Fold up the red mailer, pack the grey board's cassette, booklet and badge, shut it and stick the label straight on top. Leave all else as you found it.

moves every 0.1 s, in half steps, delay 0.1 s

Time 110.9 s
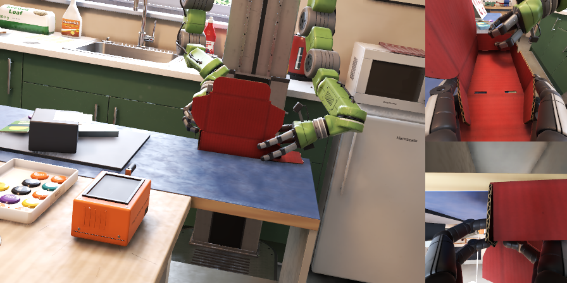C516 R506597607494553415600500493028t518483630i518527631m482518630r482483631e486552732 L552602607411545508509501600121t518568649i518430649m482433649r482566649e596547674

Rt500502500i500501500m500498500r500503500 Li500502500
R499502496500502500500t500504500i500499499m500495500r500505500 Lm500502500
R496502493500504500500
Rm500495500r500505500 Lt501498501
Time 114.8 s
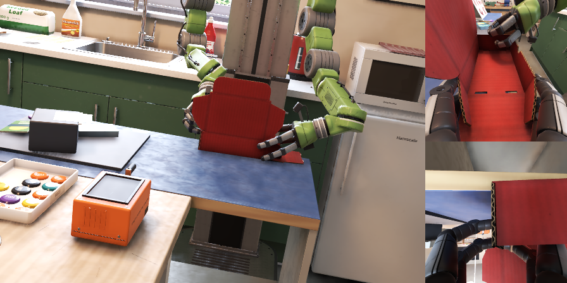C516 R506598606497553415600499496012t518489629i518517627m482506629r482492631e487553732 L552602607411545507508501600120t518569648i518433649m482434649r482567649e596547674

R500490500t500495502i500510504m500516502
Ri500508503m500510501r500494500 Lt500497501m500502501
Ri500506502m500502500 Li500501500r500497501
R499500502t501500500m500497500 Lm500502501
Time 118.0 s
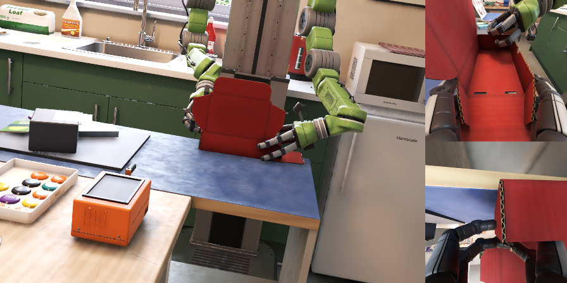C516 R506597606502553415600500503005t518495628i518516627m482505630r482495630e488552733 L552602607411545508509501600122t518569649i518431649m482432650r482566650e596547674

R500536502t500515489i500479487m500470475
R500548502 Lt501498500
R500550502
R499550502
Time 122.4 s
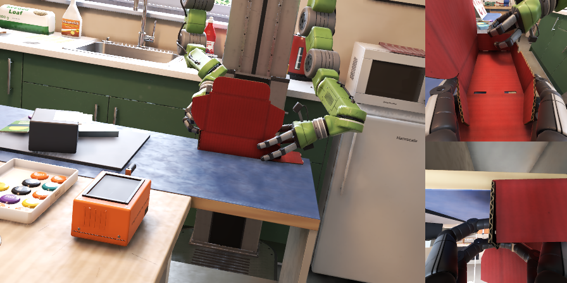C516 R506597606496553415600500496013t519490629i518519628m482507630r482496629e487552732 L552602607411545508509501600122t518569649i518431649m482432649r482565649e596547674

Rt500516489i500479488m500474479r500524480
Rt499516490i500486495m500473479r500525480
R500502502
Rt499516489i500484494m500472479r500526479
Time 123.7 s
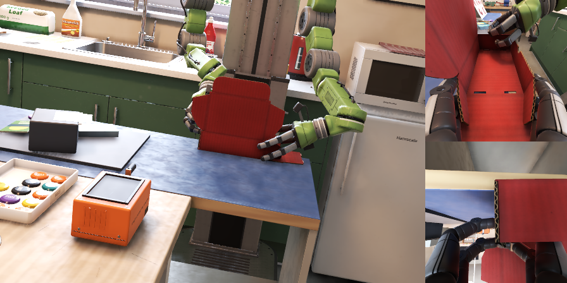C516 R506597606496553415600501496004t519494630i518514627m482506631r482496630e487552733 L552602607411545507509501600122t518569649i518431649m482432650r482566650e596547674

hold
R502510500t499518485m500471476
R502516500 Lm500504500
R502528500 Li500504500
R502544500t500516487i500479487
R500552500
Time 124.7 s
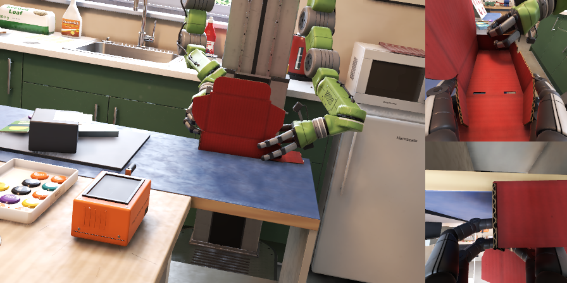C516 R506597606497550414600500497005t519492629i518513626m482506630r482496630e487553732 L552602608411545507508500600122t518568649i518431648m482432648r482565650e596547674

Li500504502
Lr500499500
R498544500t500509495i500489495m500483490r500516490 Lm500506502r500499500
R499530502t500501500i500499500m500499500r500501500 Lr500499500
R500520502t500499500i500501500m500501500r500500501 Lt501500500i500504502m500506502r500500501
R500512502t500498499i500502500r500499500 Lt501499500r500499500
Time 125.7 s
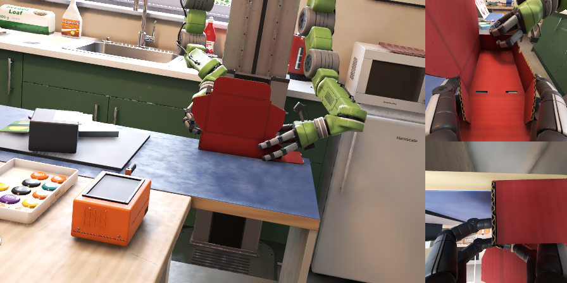C516 R506597606496553415600500496015t519487629i518518627m482509630r482491631e487553732 L553602607411545504505501600120t518569648i518433650m482435650r482567650e596548676

R500494502t499496501i500510504m500515501 L513502503t500498501m500501501
Ri500508503m500504501r500495500 L506502501
R500500500m500499500 Li500501500m500501501
Ri500502501m500496500 L502502501i500501500m500501500
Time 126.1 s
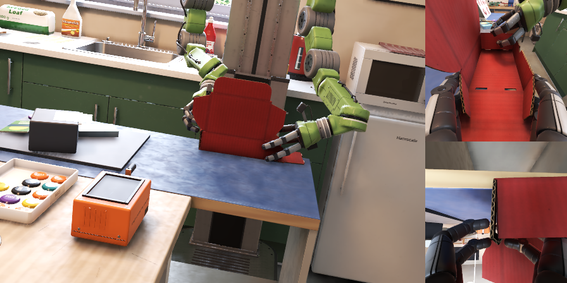C516 R506596607496553415600500496030t518483630i518529631m482520631r482483631e486552733 L555602607411545504504500600120t518569649i518432649m482434650r482566650e596547676

R500500500 Li500500499
Ri500498500 Lm500500499
Ri500497500 Lt500504499i500501501m500500501r500502500
Ri500496499 Li500504502m500504502r500501500
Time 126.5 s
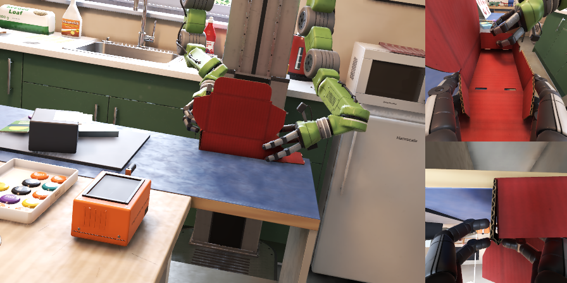C516 R506596606496553415600500496031t518483630i518530632m482517631r482483631e486552732 L555602607411545504504500600122t518569649i518432648m482433650r482566650e596547676

Ri500495499 Lt500502500i500504502m500504502
Ri500495499 Lt500501500i500504502m500502501r500502500
Ri500495499 Lt500499501m500500501r500503500
Lm500498500
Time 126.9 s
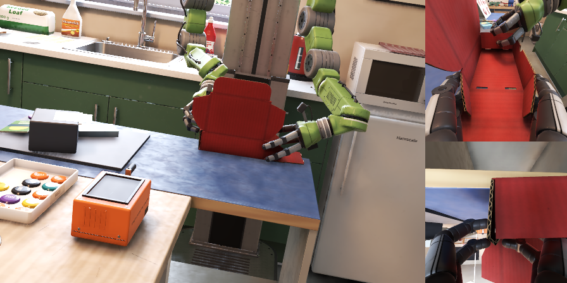C516 R506596606496553415600500496027t518483630i518526631m482517631r482483631e486552732 L555602607411545503504501600124t518573648i518433650m482434651r482569650e596547676

Ri500497499
Ri500497499
Rt500499500
Ri500496498m500498499r500502499
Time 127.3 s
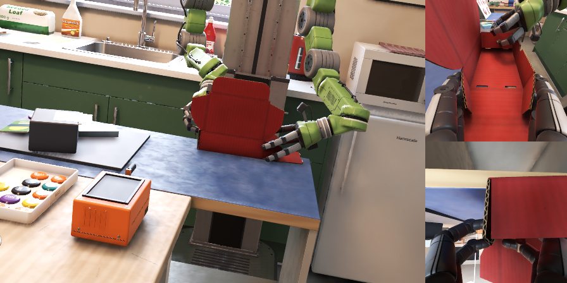C516 R506596606496553415600500495026t518483630i518525631m482517631r482483631e486552732 L555602607411545503504500600123t518573649i518434650m482433651r482570650e596547676

Rt500502498i500493497m500494497r500506497
Rt500503498m500493497r500507497
Rm500495498r500505498
Rt500503499i500496499
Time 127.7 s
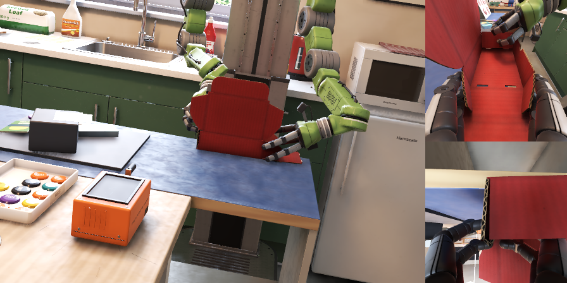C516 R506597606496553415600500495021t518484629i518521629m482511628r482489628e486552732 L555602607411545503504501600122t518573649i518434650m482433651r482570650e596547676

Ri500498500m500499500r500501500
Rt500502500m500501501r500500501
Rr500499501
R498500500t500504499i500496499m500498500r500502500 L500502500t500498499i500490496m500493496r500500499
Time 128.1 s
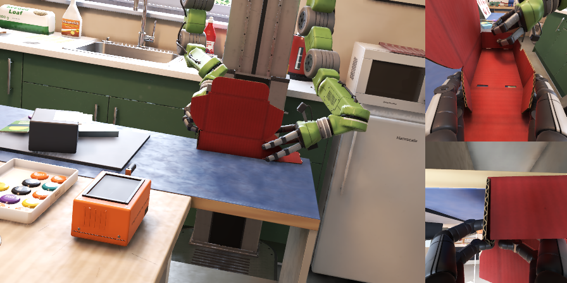C516 R506597607496553415600500496020t518485630i518520629m482511628r482489629e486552732 L555602607411545503504501600123t518573649i518434650m482433651r482570650e596547676

R493502504t500507497i500491497m500493497r500507497 L500500498t500499498i500486494
R493502504t500508496i500488495m500490495r500510495 L500498498t500501497i500483493r500499500
Ri500489495 Lt500500498i500494497m500493496
Rt500507498i500489496m500492497r500508497 Lt500500501i500504502m500497499
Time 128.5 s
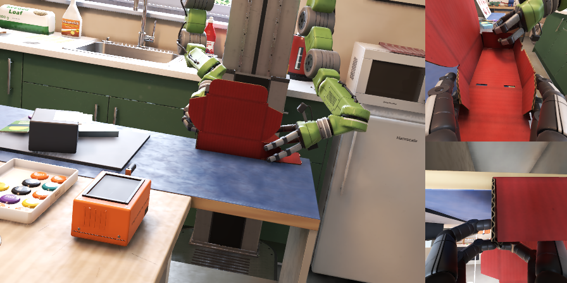C516 R505597607496553415600500496008t518490627i518514628m482506627r482494627e487552733 L555602607411545504504500600126t518572646i518418644m482427647r482570649e596547676

Lt500501501i500507502m500502500r500500499
R499498502m500491496r500509496 Li500507503m500504502
Rt500506498i500491496m500490495r500510495
Rt500507497i500490495 Li500503501m500502501
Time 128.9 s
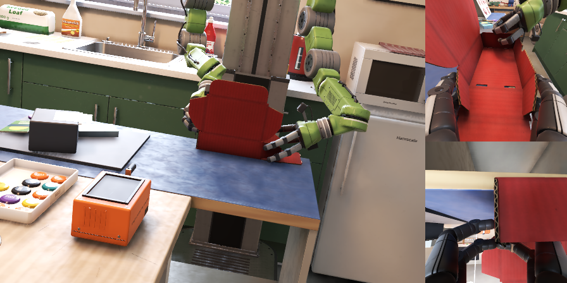C516 R505597607496553415600500496005t518492628i518513629m482506628r482494628e487552733 L555602607411545504504500600126t518573647i518426647m482428648r482569649e596547676

Rm500489494r500511494 Lt500501500r500501499
Ri500489495
Ri500488494
Rm500488494r500512494
L499498504t500499500
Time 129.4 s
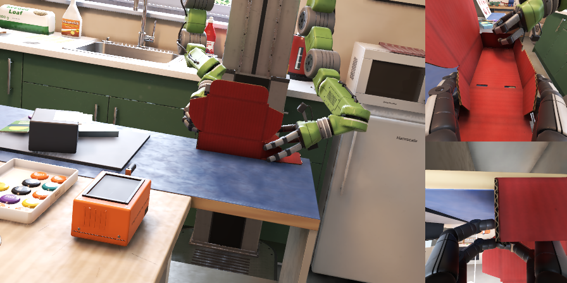C516 R505597607496553415600500495004t518493629i518513629m482506629r482494629e487552733 L555602607411545504504500600126t518575647i518428648m482429648r482570648e596547676

R501498504 L499496504t500498500
L499496504t500499500
hold
Li500501499
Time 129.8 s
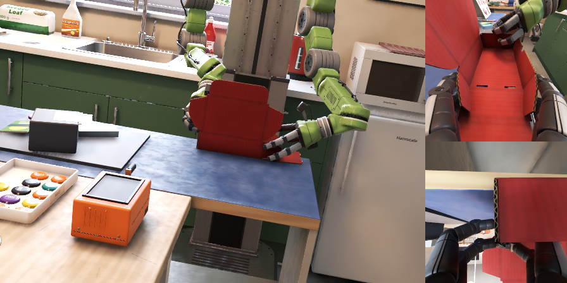C516 R505597607496553415600500495004t518493629i518513629m482506630r482494630e487552733 L555601607411545504504500600126t518574647i518428648m482430648r482570648e596547676

L500498502
hold
hold
R500500502 Lt500500501i500500501
Li500502502
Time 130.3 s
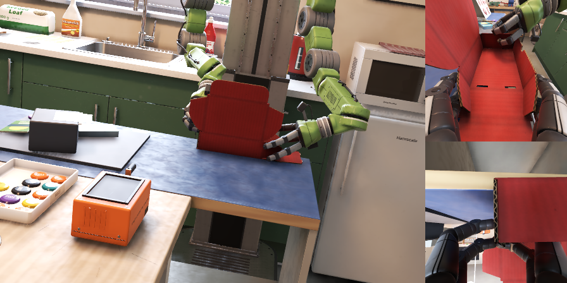C516 R505597607496553415600500495004t518493629i518513629m482506630r482494630e487552733 L555601607411545504504500600126t518574647i518428646m482430648r482570648e596547676

hold
Li500501501
Lt501498500
hold
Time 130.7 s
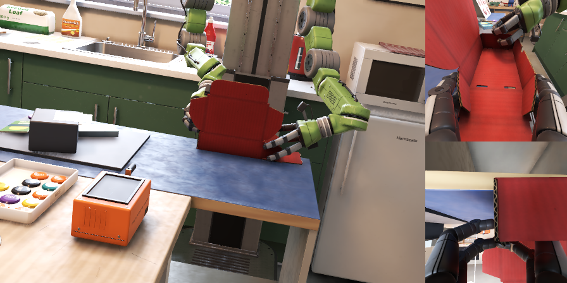C516 R505597607496553415600500495004t518493629i518513629m482506630r482494630e487552733 L555601607411545504504500600126t519574647i518428648m482430648r482570648e596547676

Lt501499498
Lt500500498i500502500
L499498502t499501498
R500498502 L499496506t499501500i500503500
Lt499501502i500502500
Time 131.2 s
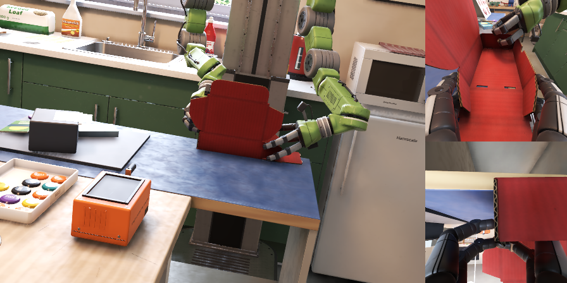C516 R505597607496553415600500495004t518493629i518513629m482506630r482494630e487552733 L555601607411545504504500600126t519574645i518428647m482429648r482570648e596547677

Lt500500502
Lt500499502i500500501
Lt500496502i500499501
L499500502t501495502i500501502
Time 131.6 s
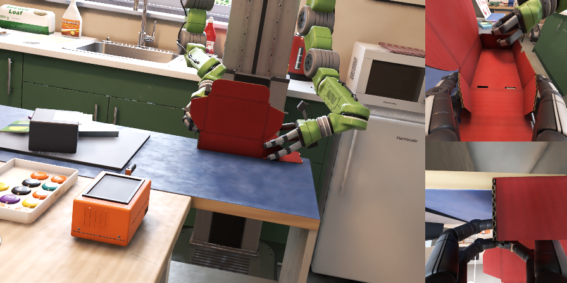C516 R505597607496553415600500496004t518493629i518513629m482506630r482494630e487552733 L555601608411545504504500600126t518575647i518428647m482430648r482570648e596547677

R501498504 L491500506t501495501i500501502
R501498506 L481498509t501496499i500502501
Rt501508496i500487492m500487491r500513491 L479500507t500499498i500505501
Rt501510495i500485490m500484489r500516489 L483502506
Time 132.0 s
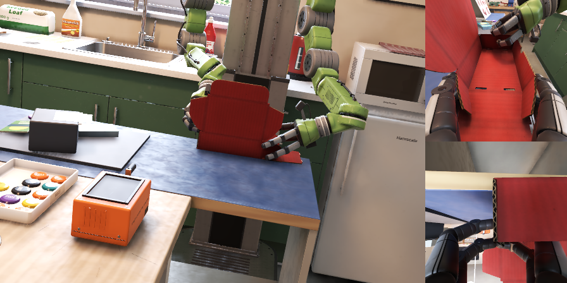C516 R505597608496553415600501496004t518492629i518512629m482506630r482494630e486552734 L553601609411545504504500600126t519572647i518424647m482430648r482570648e595547678

Rt500512493i500482488m500482486r500518486 L489502505
Rt500514491i500480486m500479484r500521484
Rt500516489i500478483m500477481r500523481
Rt500518487i500476481m500476480r500524480
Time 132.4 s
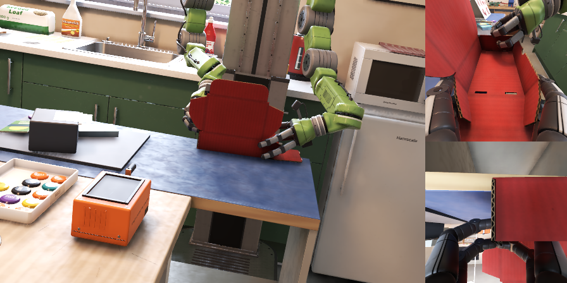C516 R505597608496553415600501496004t519492630i518512629m482505629r482495629e486552734 L551601609411545504504500600126t519574645i518426646m482430648r482570648e595548679

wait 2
L499500504t500496501i500501500m500499498r500501499
L499500506t500490503i500510503m500507501r500492502
L499498506t500484505i500521506m500517504r500482504
Lt500481505i500529507m500522505r500476505
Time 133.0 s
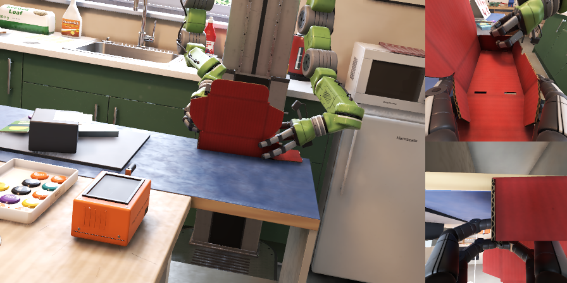C516 R505597608496553415600500496004t518492630i518512629m482505629r482495629e486552734 L551601610411545504504500600126t519571646i518426646m482432648r482566649e595548679

Lt500485504i500524506m500518504r500484503
Li500522506m500515504r500487503
Lt500489503i500518505
Lt500492502i500509503m500511503r500490502
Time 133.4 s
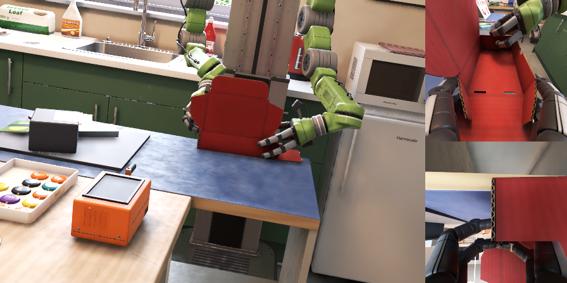C516 R505597608496553415600501496004t518492630i518512629m482505629r482495629e486552734 L552601610411545504504500600119t519568648i518432649m482433649r482564649e595548679

Lt500494501i500507502m500508502r500493501
Lt500495501i500506502m500506502r500495501
R502500501 Lt500497501i500504501m500504501r500497501
L498500500t500499501i500502501m500502501r500499501
R502502501 L498500499t500500501i500500501m500501500r500500501
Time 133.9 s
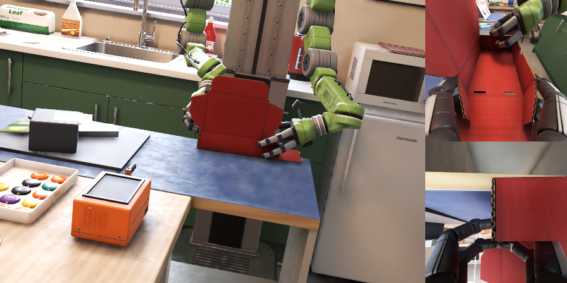C516 R505597608496553415600501496004t518492630i518512629m482505629r482495629e486552734 L552601610411545504504500600122t518569647i518431648m482432649r482565649e595548679

R502504501 Lt500500501r500501500
R502508501 Li500501500m500501500
R502514501 Lt500499500
R500520502
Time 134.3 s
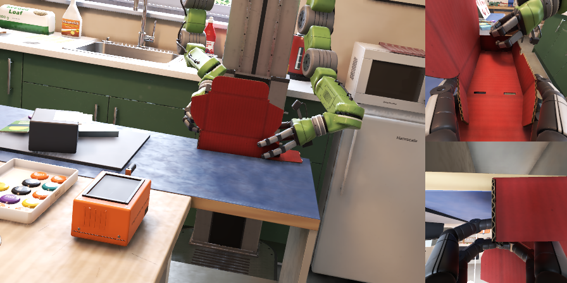C516 R505597607496552415600501496004t518492630i518512629m482505629r482495629e486552734 L551601610411545504504500600125t518571647i518430648m482431649r482566649e595548679

R500526502 Lm500502501
R500530502 Li500501501r500499501
R500532502 Lt500499501
Li500502501m500503501
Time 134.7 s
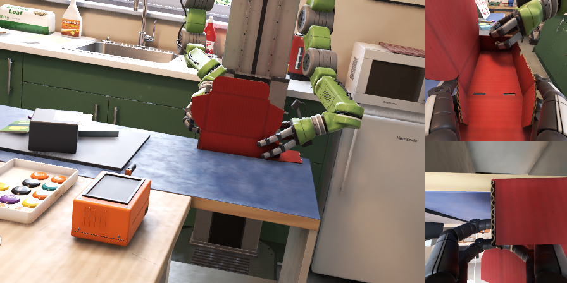C516 R506597607496552415600500496004t518492629i518512628m482505629r482495629e487552733 L551601610411545504504500600125t518570647i518429648m482431649r482566649e595548679

Lm500504501
R499528502 Lt500498500i500503501
Li500503501m500504502
Lm500504502
Rt500514491i500481488m500481486r500519486 Lt501500501i500504501m500505502
R499520504t500505497i500493497m500493496r500507496 L502500500
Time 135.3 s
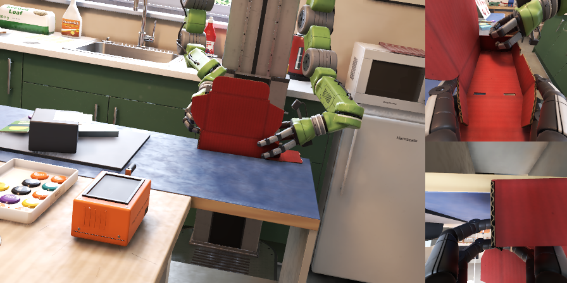C516 R506597607496552415600500496004t518492629i518512628m482505629r482495629e487552733 L551601610411545503504500600124t518570647i518430648m482431649r482566650e595548679

R499512506502500500500t500499500i500500501m500500501r500500501 L506500499500500500500
R499506506t500499500i500501500m500501500r500499500 Li500503501m500505501
R499500506t500498500i500502500m500502500r500499500
R499496504t500498500i500502500m500503500r500499499 Lr500499500
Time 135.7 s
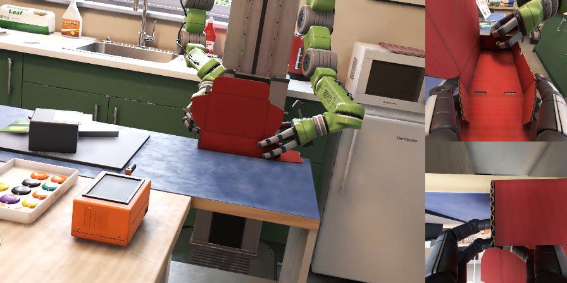C516 R506597608497553415600500496007t518490630i518513629m482506629r482493630e486552734 L552601609411545503504500600123t519572648i518432649m482433650r482567650e595548679

R499494502t500495500i500504499m500507500r500495499 Lt499499501i500501501
R500494502t500494500i500505500m500508500r500493500
R500494502i500505501m500507501r500493501 Lt499498500
Rt500499500i500504501 Li500501500
